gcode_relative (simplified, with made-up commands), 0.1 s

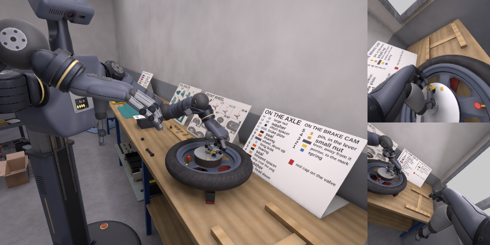R 469 -241 367, 21 15 -97, 79 55 26, 96, tips 15 -11 124, 21 103 125, 4 105 126, -13 105 122, -28 103 103. L 590 161 134, -3 -3 -100, -92 40 1, 7, tips 18 -30 107, 18 -61 108, 6 -44 65, -10 -43 57, -22 -41 52. Base. Camera 694 -568 523, -29 89 -34, 95 32 2

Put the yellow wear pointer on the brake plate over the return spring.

T2 G91 G1 X-0.6 Y0.5 Z-3.1 A0.0 B0.0 C0.0 S0.0
